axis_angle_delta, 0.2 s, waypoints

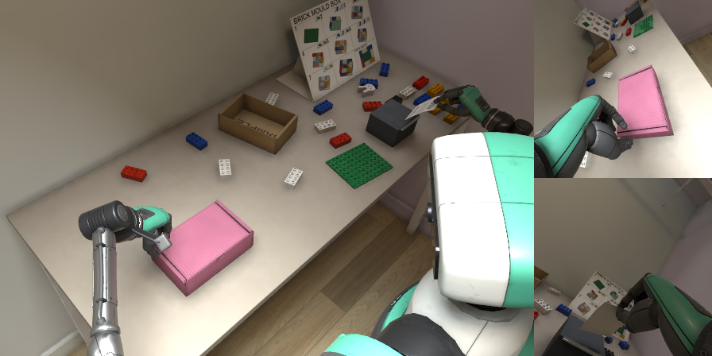R 416 -673 186, 84 -2 -54, 54 1 84, 0, tips 15 42 123, 17 51 125, 6 45 63, -10 42 56, -22 41 51. L 569 181 134, -2 3 -100, -37 93 3, 5, tips 15 -32 124, 15 -61 125, 6 -44 75, -10 -40 66, -21 -39 59. Base. Camera 46 431 945, 46 -51 -73, -70 -71 5

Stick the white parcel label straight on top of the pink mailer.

right position: 0.1 0.4 0.6; rotation: -0.90 0.34 0.27 2.8; thumb: 0.4 2.2 -1.1; index: 0.5 -2.4 -1.3; middle: 0.0 -0.1 0.1; ring: 0.0 0.0 0.0; little: 0.1 -0.1 0.1
left position: 0.0 0.0 0.0; gripper: 0.6; thumb: 0.0 0.0 0.0; index: 0.0 -0.1 0.0; middle: 0.0 0.0 0.0; ring: 0.0 -0.1 0.0; little: 0.0 0.0 0.0
base: 0.0 0.0 0.0
